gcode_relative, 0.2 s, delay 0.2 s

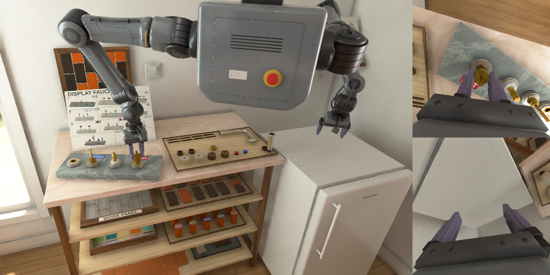R 389 -359 188, 47 0 -88, 0 100 0, 94. L 99 470 91, 0 0 -100, -60 80 0, 34. Base. Camera -861 -42 766, 86 18 -48, 23 -97 4

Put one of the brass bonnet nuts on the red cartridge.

T2 G91 G1 X0.3 Y0.0 Z-4.7 A0.0 B0.0 C0.0 S23.9
